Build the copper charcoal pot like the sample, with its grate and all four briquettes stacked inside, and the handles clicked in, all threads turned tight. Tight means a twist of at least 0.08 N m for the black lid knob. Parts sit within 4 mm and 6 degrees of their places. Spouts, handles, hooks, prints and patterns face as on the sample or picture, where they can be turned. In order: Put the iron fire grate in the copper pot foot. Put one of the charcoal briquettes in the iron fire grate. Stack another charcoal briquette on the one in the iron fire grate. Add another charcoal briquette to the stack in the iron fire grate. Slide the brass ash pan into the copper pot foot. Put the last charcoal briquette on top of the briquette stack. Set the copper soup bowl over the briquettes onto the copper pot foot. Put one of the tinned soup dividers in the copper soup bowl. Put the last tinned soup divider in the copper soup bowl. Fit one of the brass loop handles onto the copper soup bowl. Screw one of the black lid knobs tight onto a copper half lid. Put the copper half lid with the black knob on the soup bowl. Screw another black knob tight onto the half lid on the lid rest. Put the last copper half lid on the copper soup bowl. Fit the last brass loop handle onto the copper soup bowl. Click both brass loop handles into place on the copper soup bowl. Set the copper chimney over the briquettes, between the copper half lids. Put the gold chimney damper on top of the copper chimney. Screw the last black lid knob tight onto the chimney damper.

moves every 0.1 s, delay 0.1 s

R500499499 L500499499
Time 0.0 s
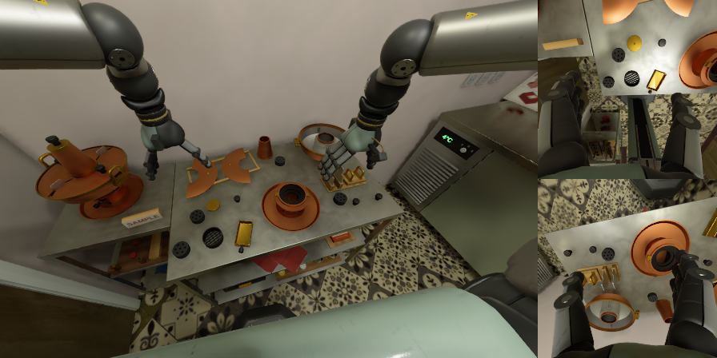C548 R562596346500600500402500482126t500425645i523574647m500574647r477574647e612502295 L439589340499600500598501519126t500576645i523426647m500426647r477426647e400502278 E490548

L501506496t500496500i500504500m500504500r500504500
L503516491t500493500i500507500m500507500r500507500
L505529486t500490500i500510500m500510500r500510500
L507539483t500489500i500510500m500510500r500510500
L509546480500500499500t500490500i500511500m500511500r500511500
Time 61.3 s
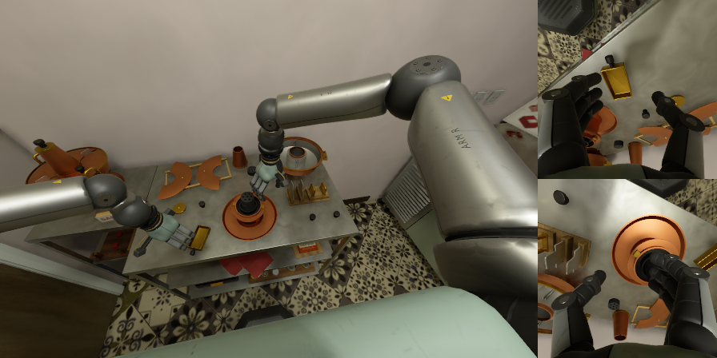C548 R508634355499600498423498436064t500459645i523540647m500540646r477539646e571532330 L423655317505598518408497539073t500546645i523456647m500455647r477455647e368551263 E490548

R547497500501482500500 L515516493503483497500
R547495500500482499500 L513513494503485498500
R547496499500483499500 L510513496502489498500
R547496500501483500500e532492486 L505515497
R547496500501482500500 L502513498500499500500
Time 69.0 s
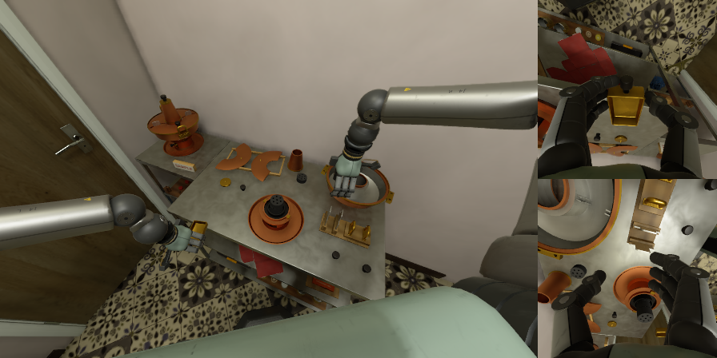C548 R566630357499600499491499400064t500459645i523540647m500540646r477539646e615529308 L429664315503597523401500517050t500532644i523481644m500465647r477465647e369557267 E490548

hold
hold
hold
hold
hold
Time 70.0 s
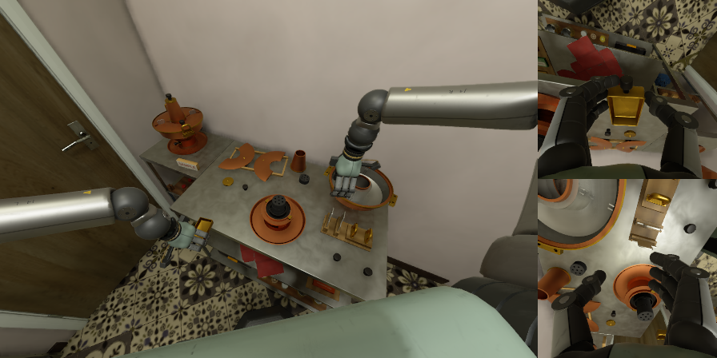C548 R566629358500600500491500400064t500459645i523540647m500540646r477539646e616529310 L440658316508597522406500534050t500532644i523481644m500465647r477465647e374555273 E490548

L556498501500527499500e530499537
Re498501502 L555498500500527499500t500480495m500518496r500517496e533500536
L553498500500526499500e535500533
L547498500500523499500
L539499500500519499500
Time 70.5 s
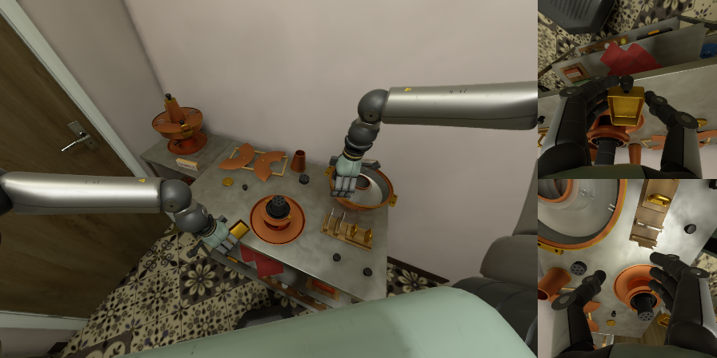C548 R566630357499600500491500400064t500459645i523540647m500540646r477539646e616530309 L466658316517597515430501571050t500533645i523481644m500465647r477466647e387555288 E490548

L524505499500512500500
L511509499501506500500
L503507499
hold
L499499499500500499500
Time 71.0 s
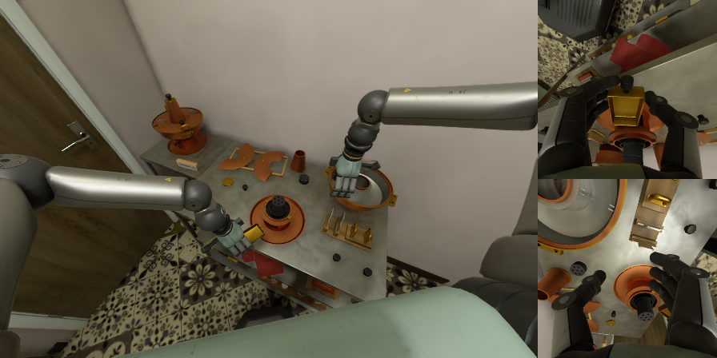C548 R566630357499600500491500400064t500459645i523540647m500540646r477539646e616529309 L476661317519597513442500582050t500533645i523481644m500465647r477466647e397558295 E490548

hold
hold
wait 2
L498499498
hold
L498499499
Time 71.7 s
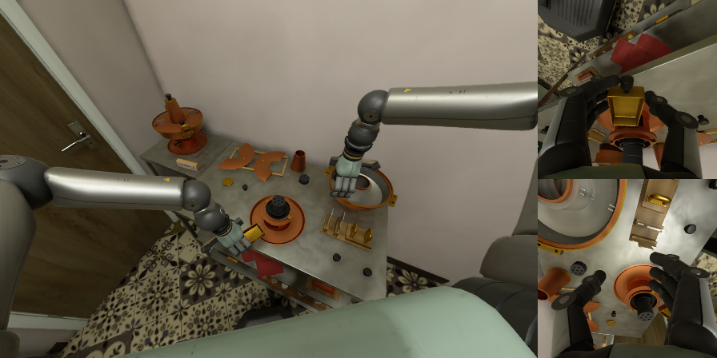C548 R566630357499600500491500400064t500459645i523540647m500540646r477539646e616529309 L475661317519597513442501582050t500533645i523481644m500465647r477466647e396558295 E490548

hold
hold
hold
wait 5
L504508503501501499500
L508518507501503499500
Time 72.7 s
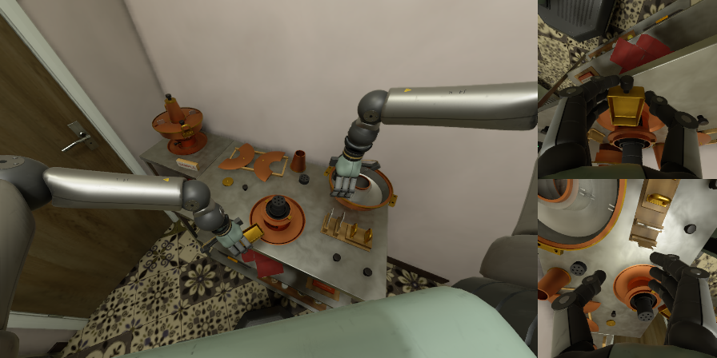C548 R566630357499600500491500400064t500459645i523540647m500540646r477539646e616530310 L476662318520597513443501582050t500533645i523481644m500465647r477466647e396559295 E490548

L510520510500503499500
L512516512500502498500
L512509514
L512503515501501499500
L512500515
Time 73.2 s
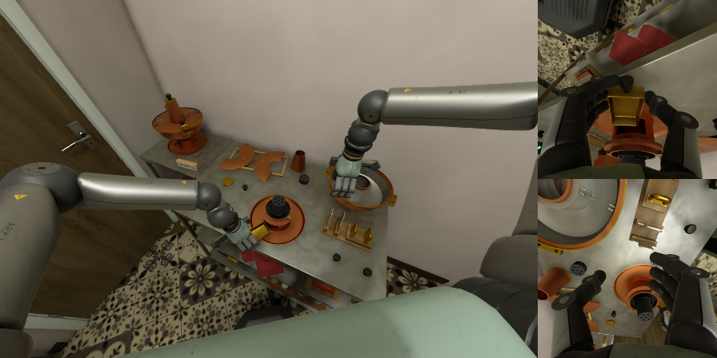C548 R566630357499600500491500400064t500459645i523540647m500540646r477539646e616529309 L482670324522597512446502584050t500533645i523481644m500465647r477466647e402565298 E490548

L511500514
L506499510e511497506
L502498506e507496504
L500498505e504499502
L500499504501499500500
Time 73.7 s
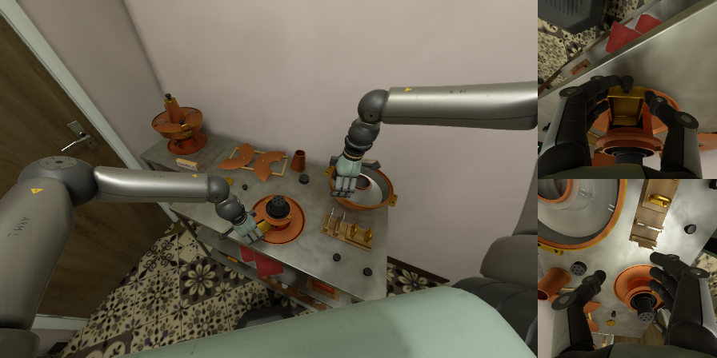C548 R566630357499600500491500400064t500459645i523540647m500540646r477539646e616529309 L486670330522597512446502584050t500533645i523481644m500465647r477466647e407564301 E490548

L502499502500497500500
L505499500500494500500
L508499499501491500500
L511499498501488500500
L511499498500487499500
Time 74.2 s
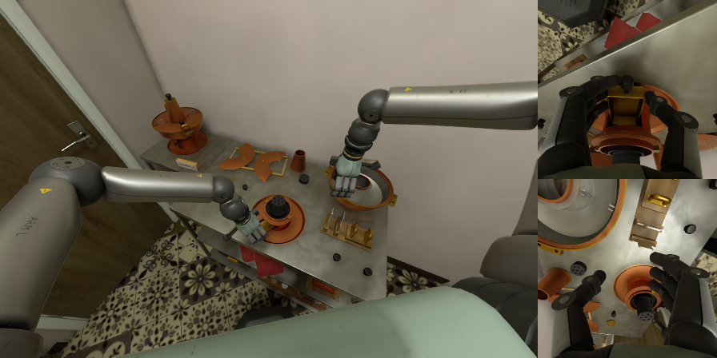C548 R566629357499600500491500400064t500459645i523540647m500540646r477539646e616529309 L490670331520597515436501577050t500533645i523481644m500465647r477465647e411566303 E490548

L510499498500489500500
L508499499501492500500
L507499501501494500500
L507500503
L507501505
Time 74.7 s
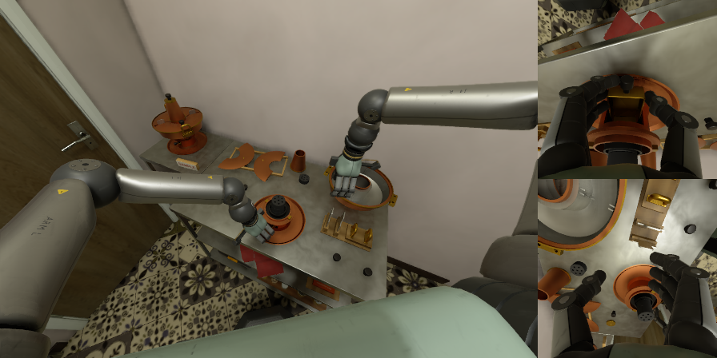C548 R566629357499600500491500400064t500459645i523540647m500540646r477539646e616529309 L494670332518597518426501567050t500533645i523481644m500465647r477466647e416568304 E490548

L506501506
L506500505
L504500503
hold
hold
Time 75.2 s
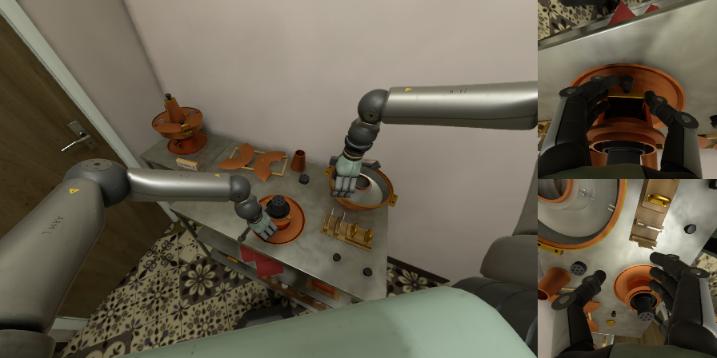C548 R566629357499600500491500400064t500459645i523540647m500540646r477539646e615529309 L497671335518597518426501568050t500533645i523481644m500465647r477466647e419569305 E490548

hold
L499499499
Lt500485497m500513497r500513497
Lt500495499m500505499r500504499
Lt500501500m500499500r500499500
L499500499i500499500
Li500498500m500499500r500499500
Lt500501500
Lt500503500i500496500m500497500r500497500
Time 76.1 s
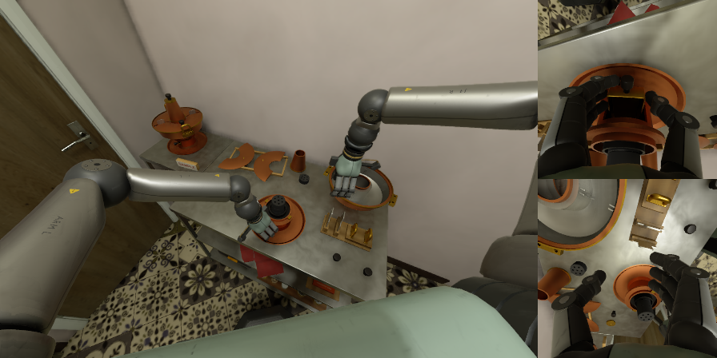C548 R566629357499600500491500400064t500459645i523540647m500540646r477539646e616529309 L497671335518597518426501568054t500535645i523480644m500463647r477464647e419569305 E490548

Lt500507500i500490501m500493500r500493500
Lt500511500i500482502m500491500r500491500
Lt500510500i500480502m500491500r500491500
Li500484501m500495500r500495500
Lm500499500r500499500
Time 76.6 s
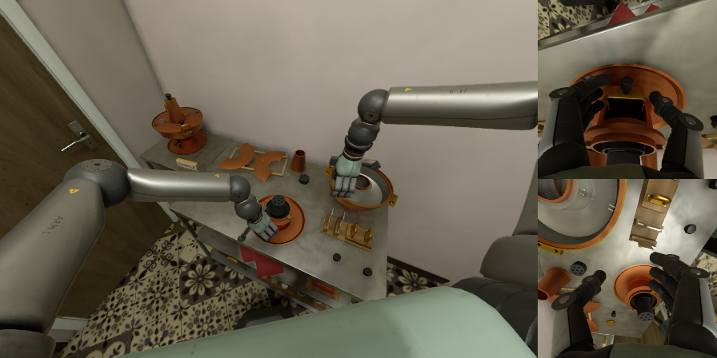C548 R566629357499600500491500400064t500459645i523540647m500540646r477539646e616529309 L497671335518597518426501568071t500543645i523464646m500455647r477455647e419569305 E490548

Li500496500m500502500r500501500
hold
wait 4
L499499498
L493499491498499502500
L485499483496498504500
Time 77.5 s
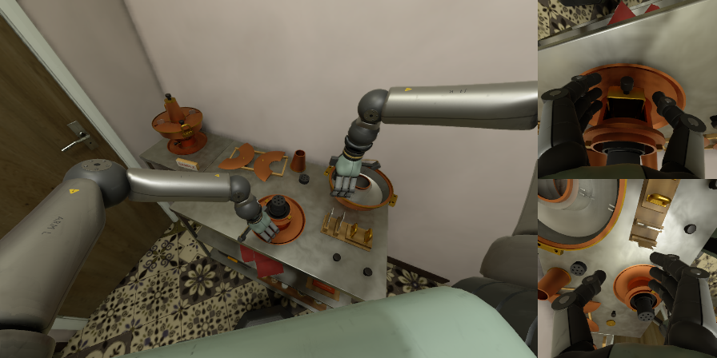C548 R566629357499600500491500400064t500459645i523540647m500540646r477539646e615529309 L496671334518597518426501567074t500547645i523456646m500455647r477454647e419569305 E490548

L478498474494498506500
L473499472492498508500e496493500
L472500486494499506500e493492499
L474501504
L479502513499500501500
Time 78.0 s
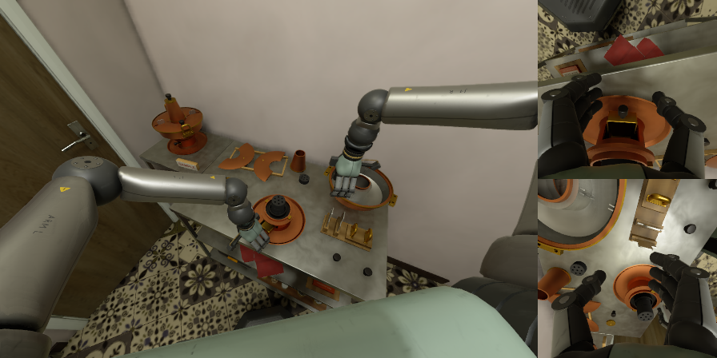C548 R566630357499600500491500400064t500459645i523540647m500540646r477539646e615529309 L485671324507599509424500565074t500547645i523456646m500455647r477454647e415566304 E490548

L485501512
L494500510
L501500508
L505499506
L505499506
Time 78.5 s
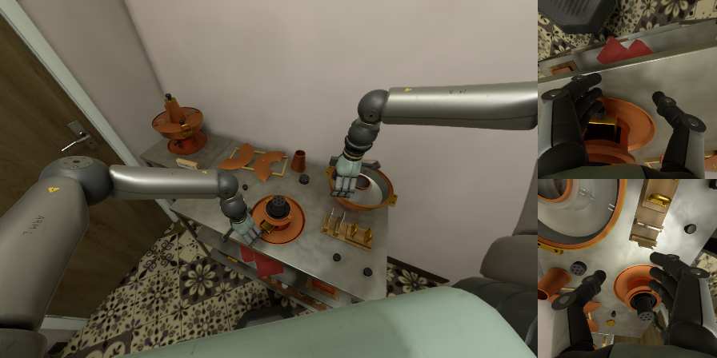C548 R566630357499600500491500400064t500459645i523540647m500540646r477539646e616529309 L480672331507600507424500565074t500547645i523456646m500455647r477454647e413565303 E490548

L506499507
L506500506
L506500506r500501500
L506499506
L506499506
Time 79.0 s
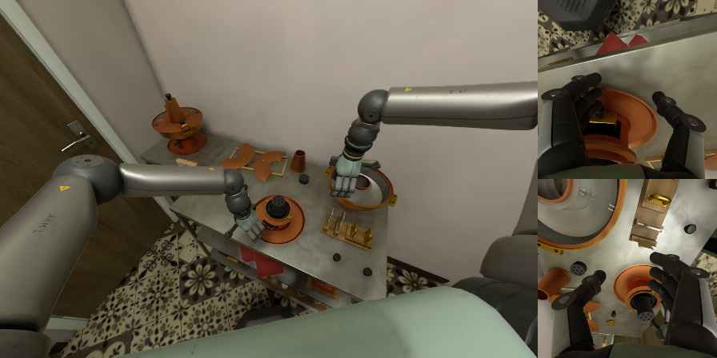C548 R566630357499600500491500400064t500459645i523540647m500540646r477539646e616529309 L483672335507600507424500565074t500547645i523456646m500455647r477455647e418566305 E490548

L505499506
hold
hold
L500499499
hold
hold
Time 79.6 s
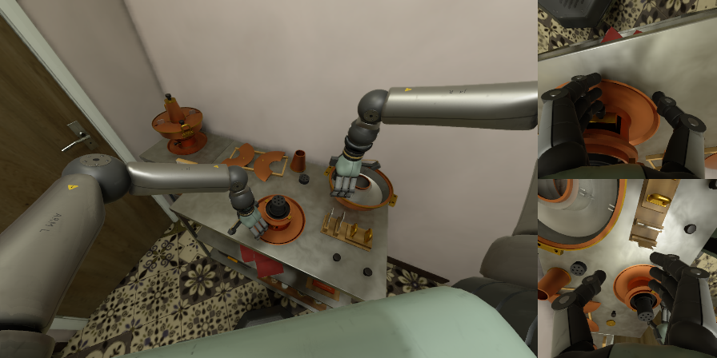C548 R566630357499600500491500400064t500459645i523540647m500540646r477539646e616529309 L485672337507600507424500565074t500547645i523456646m500455647r477455647e420566306 E490548

hold
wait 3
R497502504500496499500t500498500i500501500m500501500r500502500 L494496493
R495505510501492498500t500496500i500503500m500503500r500504500 L491492489
R492508516501487497500e482507517 L493485493
R490510521502484496500m500502500e479510519 L496476497
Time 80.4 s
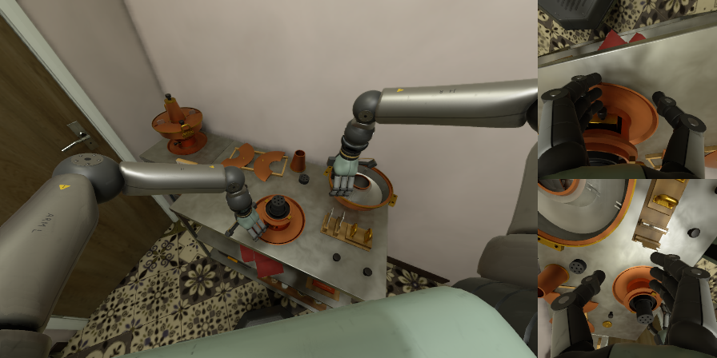C548 R564632362502600500503500400068t500456645i523542647m500542646r477542646e611530313 L483669335507599508424500565074t500547645i523456646m500455647r477455647e416564305 E490548

R489513524502483496500t500499500 L497465499
R490513524502482496500i500501500 L494458498
R489512523502482496500e483502511 L480461497500503501500e481472494
R490512522502482496500e475513517 L464470495499507501500e471475487
R489512524502482495500 L454479494499509501500e466482483
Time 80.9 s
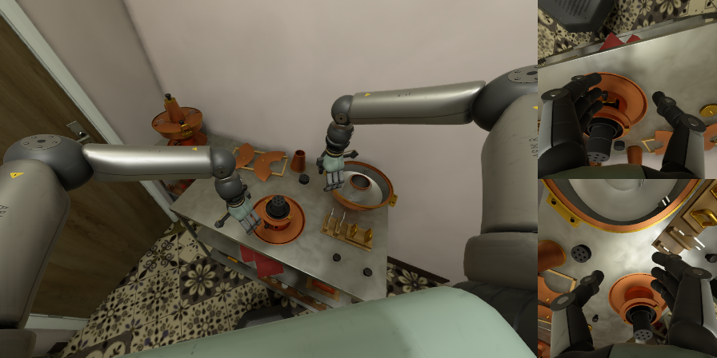C548 R559639375508600505535502406069t500456645i523543647m500543646r477543646e598534322 L474650333506600507427499569074t500547645i523456646m500455647r477455647e407551302 E490548

R488513524502482495500 L450484494499509501500e465485480
R489512524502482496500e475511512 L450487494499508502500
R491513523502482496500e478518511 L450486494499509502500
R491513523503482496500 L451486494499509502500
R491514524503482496500 L451486495499509502500
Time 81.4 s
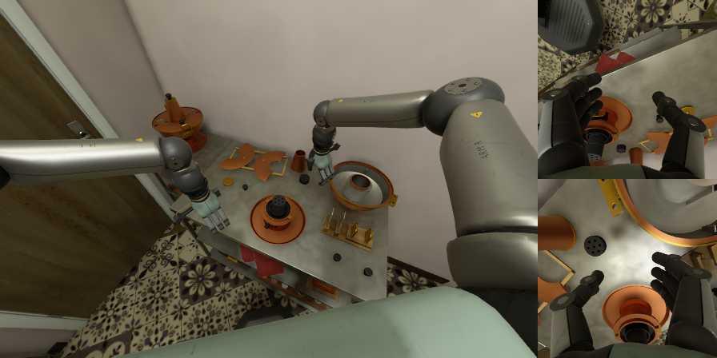C548 R554646387513599510562500422069t500456645i523543647m500543646r477543646e588540327 L451643330504600505439499579074t500547645i523456646m500455647r477455647e392545291 E490548

R491517524503482497500e478519508 L451487494499509502500
R491521523504482497500e480524507 L450486494499509502500
R492523522504483497500 L450486494499509501500
R492521522504483498500 L452486495499508502500
R493519518504485499500e486522504 L453487494499508502500
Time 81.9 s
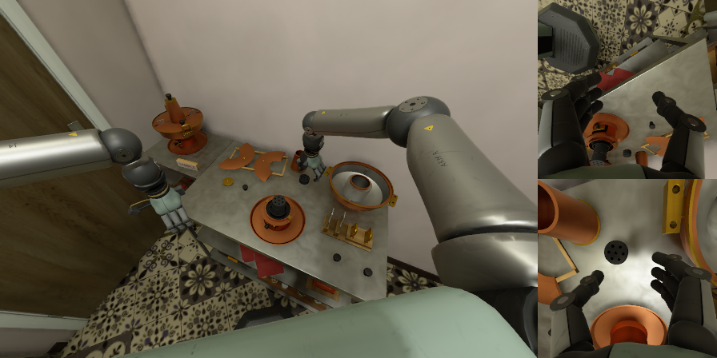C548 R549658402513597521586499449069t500456645i523543647m500543646r477543646e575551332 L422635327502600502454499589074t500547645i523456646m500455647r477455647e375540272 E490548

R495517515503488499500e487523502 L455487495499508502500
R498516508502493499500 L461489495499507502500
R500514503 L468490496499506502500
R501509499 L476492496499504501500
L484494498500503501500e499493495
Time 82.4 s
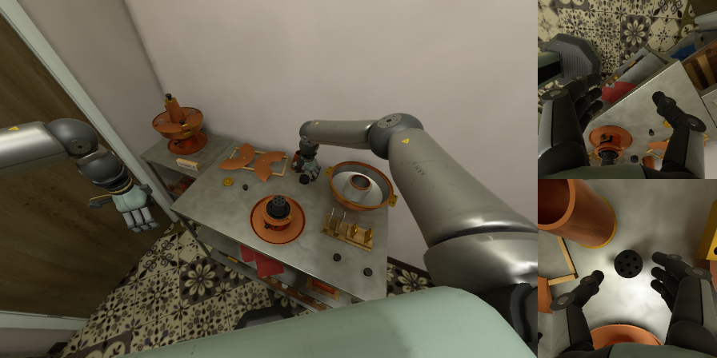C548 R547666407512596525592499460069t500456645i523543647m500543646r477543646e571559332 L402630325501600500465500594074t500547645i523456646m500455647r477455647e369538262 E490548

R501499499 L492497498e502492500
hold
L501499499
hold
hold
hold
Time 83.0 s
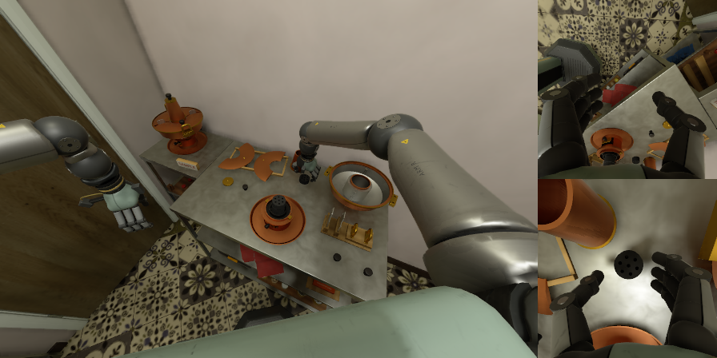C548 R547666407512596525592500460069t500456645i523543647m500543646r477543646e571559332 L399629324500600500466500594074t500547645i523456646m500455647r477455647e369536261 E490548

L502499499
L503499499
hold
hold
hold
R502505501
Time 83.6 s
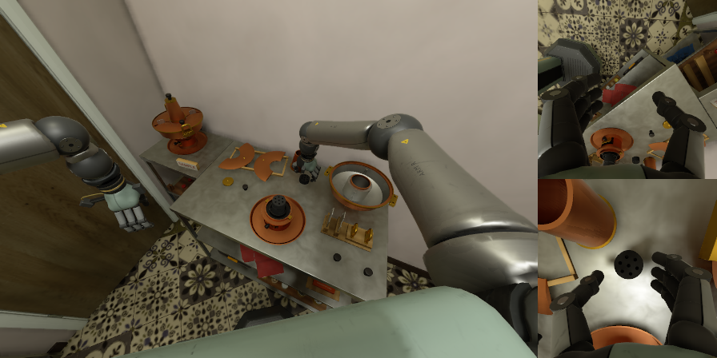C548 R547666407512596525592500460069t500456645i523543647m500543646r477543646e571559332 L400629324500600500466500594074t500547645i523456646m500455647r477455647e369536261 E490548

R503511503
R502516502
R501517500
R501516499
R502511498e494517498
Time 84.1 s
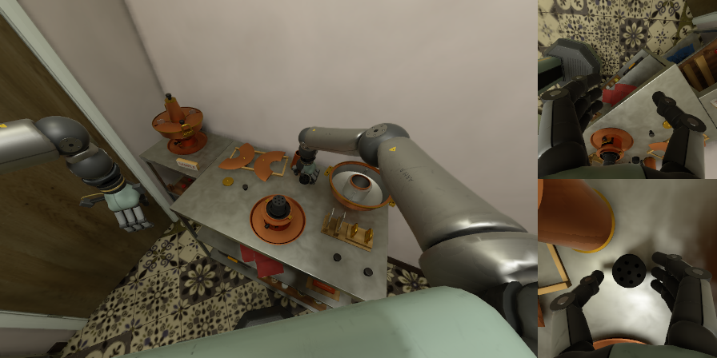C548 R548674408512596525592500460069t500456645i523543647m500543646r477543646e567564332 L400629324500600500466500594074t500547645i523456646m500455647r477455647e369536261 E490548

R501506498
hold
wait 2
Rt500504500i500496500m500496500r500496500
Rt500507500i500493500m500493500r500493500
Rt500510500i500490500m500490500r500489500
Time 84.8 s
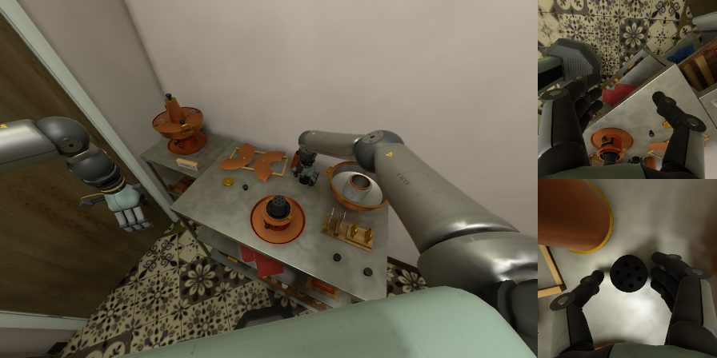C548 R548676408511596525592500460067t500457645i523541647m500541646r477542646e567568331 L400629324500600500466500594074t500547645i523456646m500455647r477455647e369536261 E490548

Rt500512500i500489500m500489500r500488500
Rt500512500i500488500m500488500r500488500
Rt500512500i500489500m500489500r500489500
Rt500503499i500500499m500499499r500501500
Rt500507498i500501500m500495499r500502500
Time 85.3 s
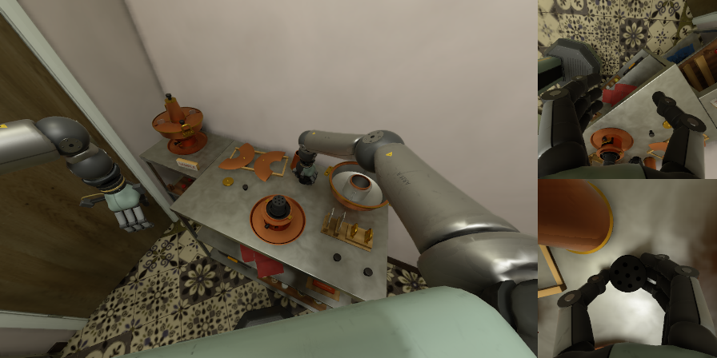C548 R548676408511596525592500460048t500467646i523526647m500533647r477526646e567568331 L400629325500600500466500594074t500547645i523456646m500455647r477455647e369536261 E490548

Rt500511497i500500499m500492498r500500499
Rt500510497
Rt500513497i500495499m500487498r500494499
hold
Rm500486497
hold
